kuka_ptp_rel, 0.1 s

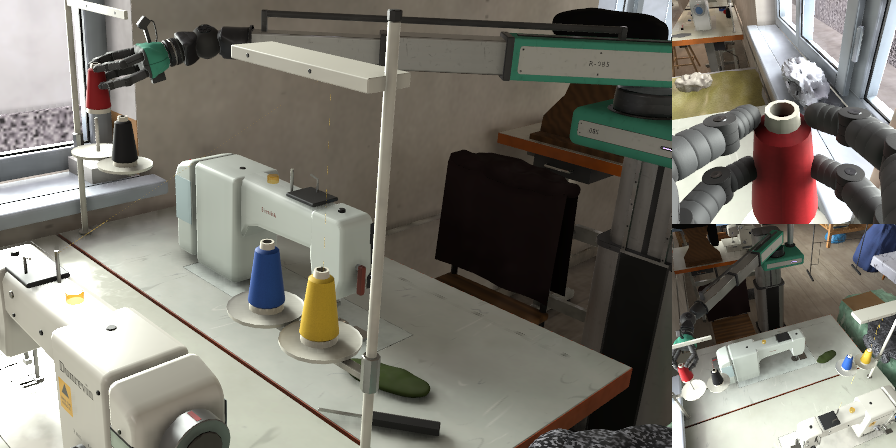R joints 44 253 267 63 -33 23, 1001 -753 392, 94 -24 -25, -24 -97 0, 25, tips 18 -21 146, 18 20 146, -18 22 146, -18 -23 146. Torso joints 923. Camera 1787 816 735, -64 -67 -37, -73 68 4

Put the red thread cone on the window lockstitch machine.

PTP_REL {A1 -0.05, A2 0.8, A3 0.8, A4 -0.06, A5 0.04, A6 0.05}
GRIP(10.3)
